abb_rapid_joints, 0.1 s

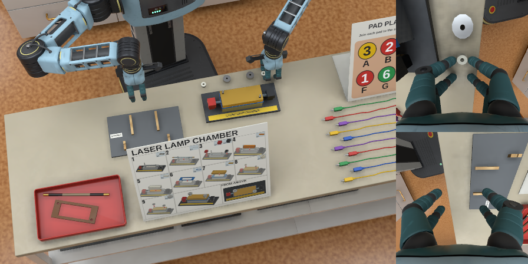R joints 100 62 -78 129 -73 103 -99, 350 -200 937, 0 0 -100, 98 -21 0, 70, tips 19 -43 131, 19 43 131, -19 43 131, -19 -43 131. L joints 88 70 -90 122 -92 88 -140, 404 263 815, 0 0 -100, -98 20 0, 20, tips 19 18 131, 19 -18 131, -19 -18 131, -19 18 131. Torso joints 562. Base. Camera 1239 -310 2625, -36 13 -92, 36 93 -1
T_ROB_R: MoveAbsJ [100.2,62.4,-78.2,129.3,-73.0,102.7,-98.5], vmax, fine, tool0;
T_ROB_R: g_MoveTo 70.0;
T_ROB_R: Set_thumb [18.5,-42.9,130.7];
T_ROB_R: Set_index [18.6,43.3,131.1];
T_ROB_R: Set_middle [-18.6,43.1,131.0];
T_ROB_R: Set_ring [-18.6,-42.8,131.0];
T_ROB_L: MoveAbsJ [87.6,70.0,-90.0,121.6,-92.1,88.3,-139.9], vmax, fine, tool0;
T_ROB_L: g_MoveTo 19.6;
T_ROB_L: Set_thumb [18.9,18.1,130.8];
T_ROB_L: Set_index [18.6,-17.7,131.0];
T_ROB_L: Set_middle [-18.6,-18.2,131.1];
T_ROB_L: Set_ring [-18.6,18.4,130.9];
Set_torso [561.6];
Set_base [0.0,0.0,0.0];

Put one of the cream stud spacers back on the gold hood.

T_ROB_R: Set_thumb [18.5,-43.2,130.7];
T_ROB_R: Set_index [18.6,43.2,131.0];
T_ROB_R: Set_middle [-18.6,42.8,131.0];
T_ROB_R: Set_ring [-18.6,-43.8,131.0];
T_ROB_L: MoveAbsJ [87.5,70.0,-90.1,121.5,-92.1,88.3,-140.0], vmax, fine, tool0;
T_ROB_L: g_MoveTo 11.3;
T_ROB_L: Set_thumb [18.9,14.1,130.8];
T_ROB_L: Set_index [18.6,-12.7,131.0];
T_ROB_L: Set_middle [-18.6,-13.2,131.1];
T_ROB_L: Set_ring [-18.6,13.4,130.9];
Set_base [0.1,0.1,0.0];
